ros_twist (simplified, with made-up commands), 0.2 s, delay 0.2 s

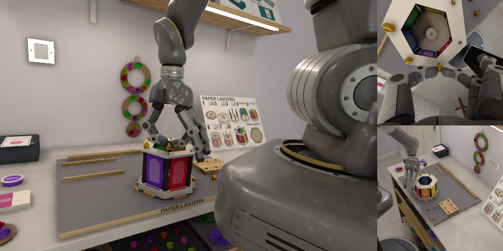R 406 -31 169, -5 -1 -100, -95 -32 5, 8, tips 0 -17 158, 30 95 176, 0 14 160, -30 94 176. Base. Camera 38 386 351, 58 -78 -21, -78 -61 10

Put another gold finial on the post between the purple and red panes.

twist: {linear: {x: 0.001, y: 0.004, z: -0.012}, angular: {x: 0.00, y: 0.00, z: 0.00}}
gripper: {position: 0.000}
thumb: {thumb_x: 0.000, thumb_y: 0.000, thumb_z: 0.000}
index: {index_x: 0.000, index_y: 0.000, index_z: 0.000}
middle: {middle_x: 0.000, middle_y: 0.000, middle_z: 0.000}
ring: {ring_x: 0.000, ring_y: 0.000, ring_z: 0.000}
cmd_vel: {linear: {x: 0.000, y: 0.000}, angular: {z: 0.00}}
